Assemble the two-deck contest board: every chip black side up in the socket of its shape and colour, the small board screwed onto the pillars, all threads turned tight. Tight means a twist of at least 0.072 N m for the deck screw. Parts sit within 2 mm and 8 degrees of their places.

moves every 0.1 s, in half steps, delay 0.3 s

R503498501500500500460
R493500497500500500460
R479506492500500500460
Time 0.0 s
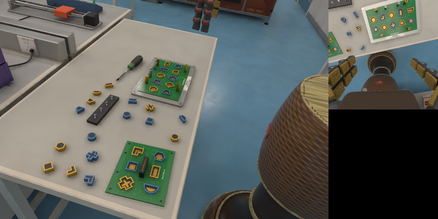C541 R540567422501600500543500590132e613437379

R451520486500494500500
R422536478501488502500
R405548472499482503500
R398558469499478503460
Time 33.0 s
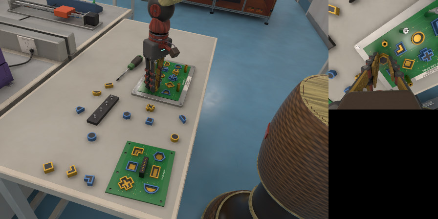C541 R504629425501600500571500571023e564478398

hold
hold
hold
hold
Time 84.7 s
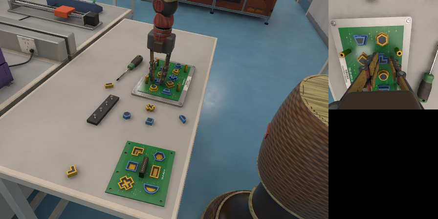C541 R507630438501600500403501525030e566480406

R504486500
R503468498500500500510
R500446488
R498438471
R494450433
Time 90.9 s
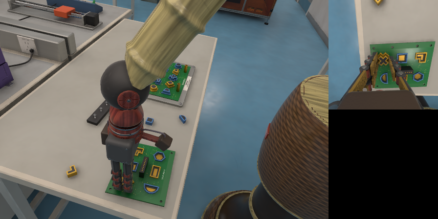C541 R491632325500600500520500598029e556481342

hold
hold
R503486501
R501470506500502500497
R499458532498512501500
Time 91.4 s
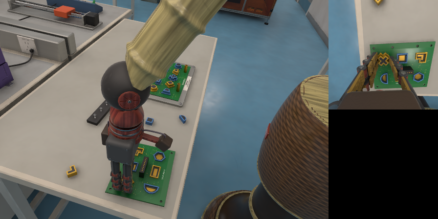C541 R491632325500600500520500598035e556481342

R498458560498526501500
R494468584500548500500
R490478594500564500500
R488488597499572498500
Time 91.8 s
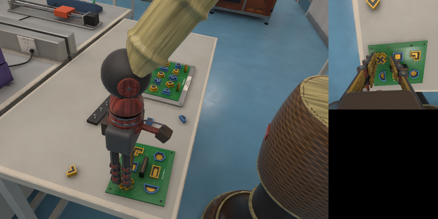C541 R490626331500600500529500596033e558477346

R489492596502574499500
R491494598502574499500
R491496598502574499500
R491498598500572500500
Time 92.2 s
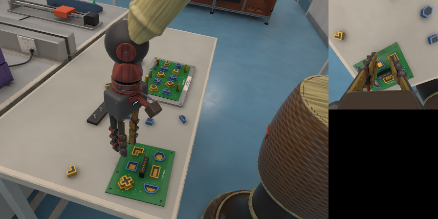C541 R488623351501600499571500570033e558475357

R491504598501572502500
R492508597503568501500
R491512591503560501500
R493516568503538501500
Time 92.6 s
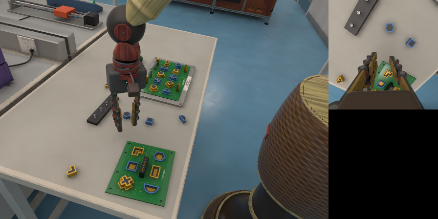C541 R485624372501600499597499523033e556477369

R499520543500518500500
R500512519
hold
hold
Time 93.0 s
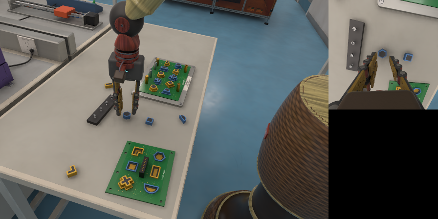C541 R483628387501600499600499493033e554481377

hold
hold
hold
R501508502
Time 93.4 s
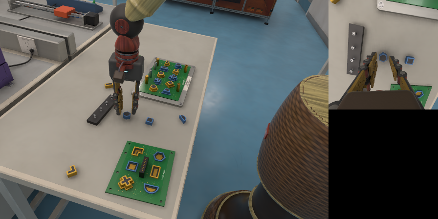C541 R483629387501600499600499493033e554481377

R503518501503500501500
R503520501
R501512502501500502481
hold
hold
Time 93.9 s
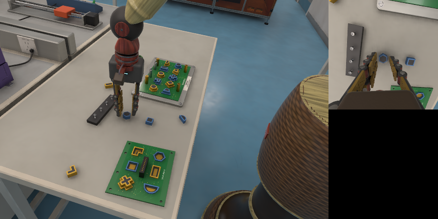C541 R483632387501600500600499493033e552484377

R503496501
hold
hold
hold
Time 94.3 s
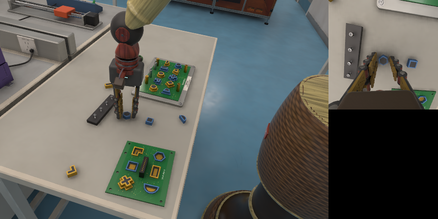C541 R483633388501600501600500493032e552484377

hold
hold
hold
R504494500
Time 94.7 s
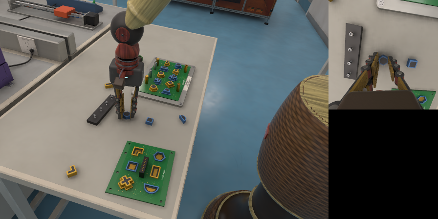C541 R483633387501600501600499493023e552484377

R507480496
R511462488500506500500
R529448463500518500500
R548446437500530500500
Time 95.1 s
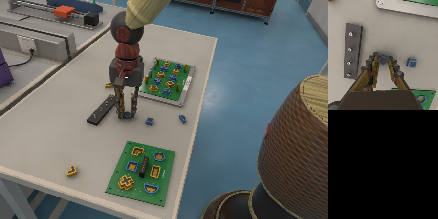C541 R484632387501600501600500493023e553483377

R561454417500540500500
R568470408497544499500
R572488403496546498500
R570500404496546498500
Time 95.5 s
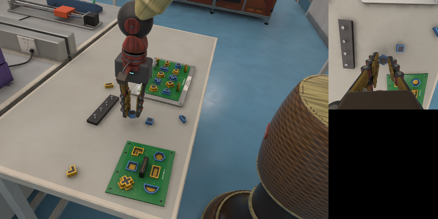C541 R492622375500600501596501473023e561472369

R566516409499542498500
R561528420499536498500
R542536446497524499500
R521532473498512501500
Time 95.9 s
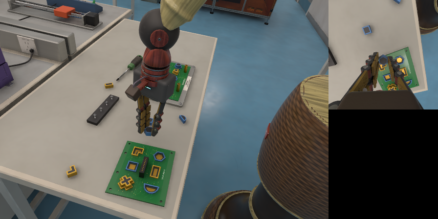C541 R504621358500600501584500446023e566467362

R510520494
hold
R503496501
hold
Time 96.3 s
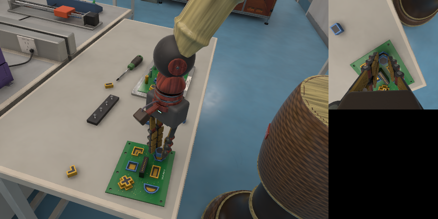C541 R512629348501600501575500434023e566470354

hold
hold
R503502501
R504508502
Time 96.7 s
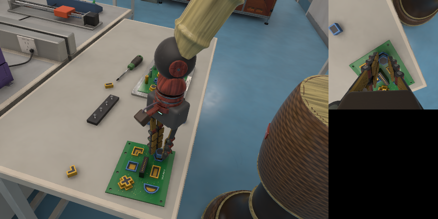C541 R512629347500600500575500434023e566470354

R504514502
R504516502
hold
R503502501
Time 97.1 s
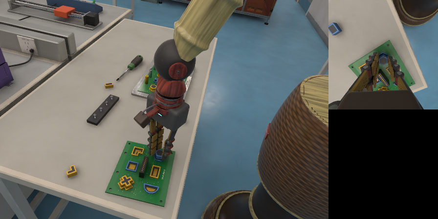C541 R512631348500600500576500434023e565471354

Re479504501
hold
hold
R503502501498500501510
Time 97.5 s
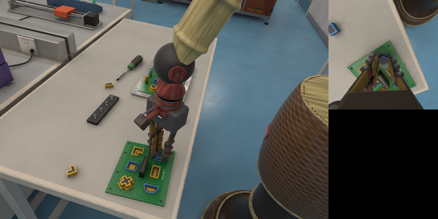C541 R512632348501600500575500434023e564472354

R503502501498500501508
hold
hold
hold
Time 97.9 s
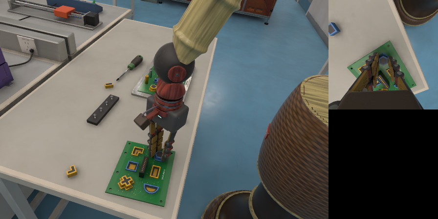C541 R512632348500600500575500434023e564471354

hold
hold
hold
R503486501
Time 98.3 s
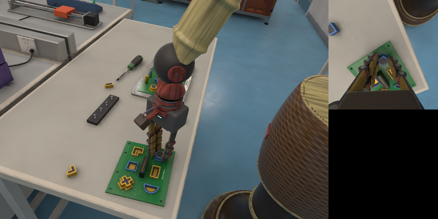C541 R512632348500600500575500434030e564472354

R499470498500498500504
R476458492500494500500
R450458484500490500500
R417468477500482500500
R398480469500474500500
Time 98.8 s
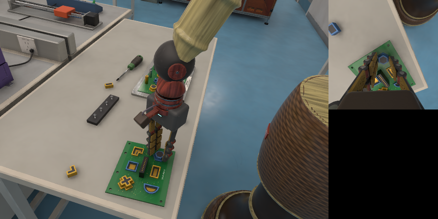C541 R511629347501600500576500435031e565469354

R389488466500470500500
R389492466500470500500
R392496466499470503500
R394500467499470503500
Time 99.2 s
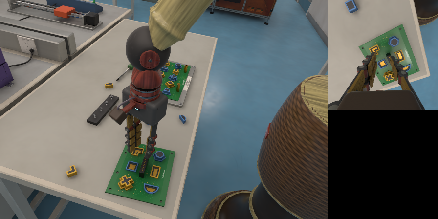C541 R492624342501600500585499447035e558475351

R398508469499472503500
R408514473499476503500
R436520481499484503500
R465518489
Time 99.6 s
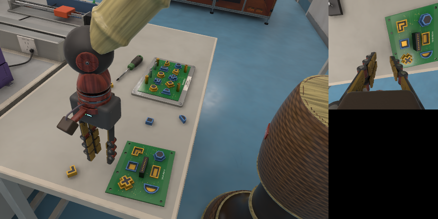C541 R469624334502600500594499467035e547489348

R488510496
hold
hold
hold
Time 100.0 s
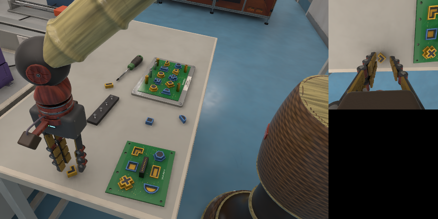C541 R456629331502600501597498476035e541498346

R503508501
R503518501
R504520502
R501510502498500501479
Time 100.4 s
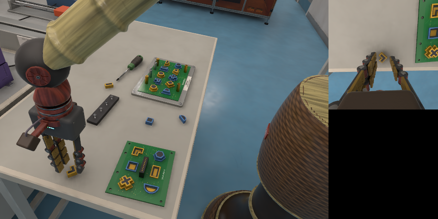C541 R456629330501600500597499476035e541499346

R504504502
hold
hold
hold
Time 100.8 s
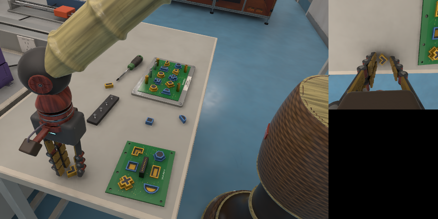C541 R456633331501600500597499476035e540501346

hold
hold
hold
R503492501500498500500
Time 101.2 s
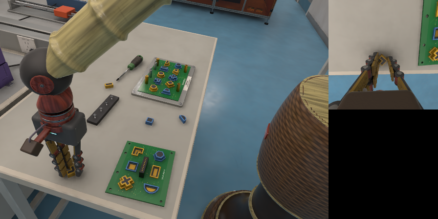C541 R456633331501600500597499476023e540501346

R507478503500490500500
R513462506501480502500
R525456513501458502500
R537458517500438500500
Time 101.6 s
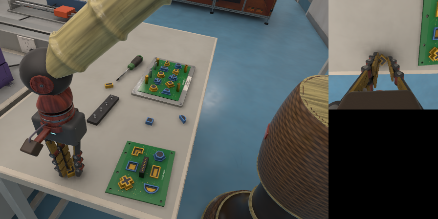C541 R456633331501600500597499477022e540501346

R542466521499428498500
R543472523501424497500
R543482523502422499500
R543484523502422499500
